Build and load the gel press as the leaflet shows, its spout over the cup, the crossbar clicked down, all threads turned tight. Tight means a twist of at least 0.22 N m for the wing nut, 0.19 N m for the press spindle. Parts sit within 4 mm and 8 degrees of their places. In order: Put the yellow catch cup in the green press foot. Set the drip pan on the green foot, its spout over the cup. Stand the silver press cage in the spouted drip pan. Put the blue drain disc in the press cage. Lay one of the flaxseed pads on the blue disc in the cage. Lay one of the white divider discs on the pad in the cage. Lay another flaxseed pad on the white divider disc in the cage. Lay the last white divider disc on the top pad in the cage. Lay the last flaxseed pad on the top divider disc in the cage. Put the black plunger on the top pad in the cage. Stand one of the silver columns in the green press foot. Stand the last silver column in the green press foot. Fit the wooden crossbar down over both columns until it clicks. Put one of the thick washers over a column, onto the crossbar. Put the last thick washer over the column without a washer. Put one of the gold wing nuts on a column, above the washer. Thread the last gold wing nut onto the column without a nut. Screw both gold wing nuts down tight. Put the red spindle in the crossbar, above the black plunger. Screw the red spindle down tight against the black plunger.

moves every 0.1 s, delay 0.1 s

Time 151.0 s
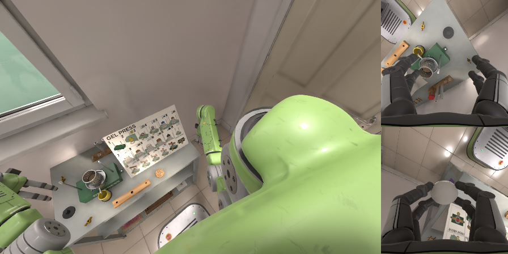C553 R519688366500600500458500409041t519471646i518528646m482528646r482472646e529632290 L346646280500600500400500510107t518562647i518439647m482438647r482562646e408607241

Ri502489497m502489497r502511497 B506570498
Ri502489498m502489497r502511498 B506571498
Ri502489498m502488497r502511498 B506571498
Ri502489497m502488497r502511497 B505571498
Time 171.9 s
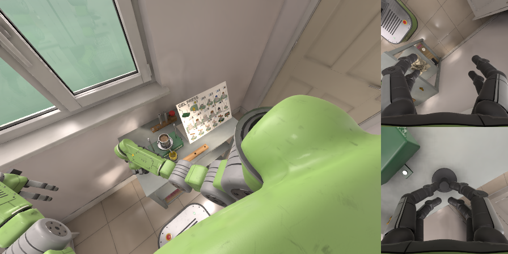C553 R426703325500600500503500400015t518485646i518516646m482509644r482490644e495631291 L346647280500600500400500510107t518562647i518439647m482438647r482562646e409608241

Rm500483492r500517492
R502498500t500517493i500476490
R502489500
R504478500
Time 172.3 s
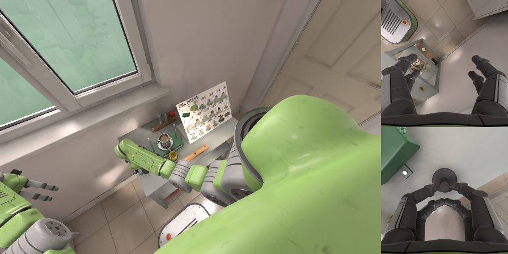C553 R426702325500600500503500400014t518486646i518516646m482505642r482494642e496631291 L346647280500600500400500510107t518562647i518439647m482438647r482562646e409608241

R512465500
R523459500
R535460501
R543465504
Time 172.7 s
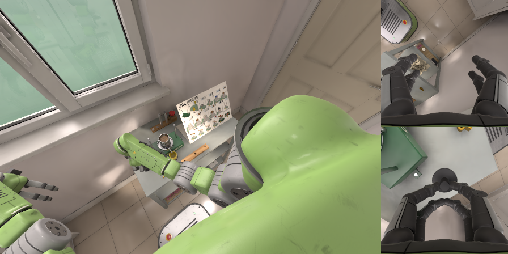C553 R434687325499600501503501400014t518486646i518516646m482505642r482494642e503631289 L346647280500600500400500510107t518562647i518439647m482438647r482562646e409608241

R546469509
R544470516
R539471524
R533471532
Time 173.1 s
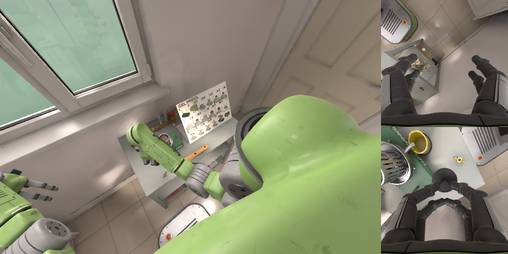C553 R452673333499600500503500400014t518486646i518516646m482505642r482494642e513630287 L346647280500600500400500510107t518562647i518439647m482438647r482562646e408608241

R524474540
R515479546
R505488551
R498496551
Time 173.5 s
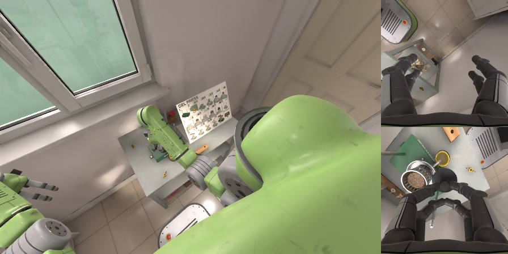C553 R457666352500600500503500400014t518486646i518516646m482505642r482494642e510624296 L346647280500600500400500510107t518562647i518439647m482438647r482562646e409608241

R494501543
R493503532
R496502517
R499500505
